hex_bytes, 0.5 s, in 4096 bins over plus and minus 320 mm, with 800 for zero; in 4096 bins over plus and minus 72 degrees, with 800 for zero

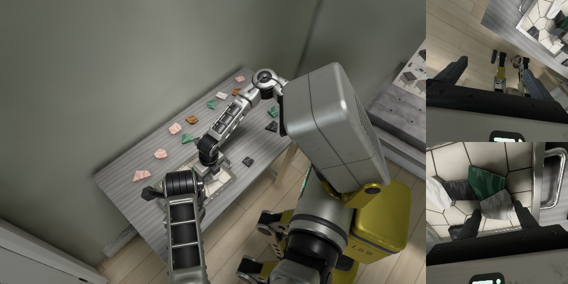R -13 932 497, 0 100 0, 72 0 69, 66. L -62 685 230, 0 100 0, 46 0 89, 110. Base. Camera 1766, 0 82 58, 100 0 0

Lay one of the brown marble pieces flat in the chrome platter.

89596D77680080293F674800800800800800800000800800800
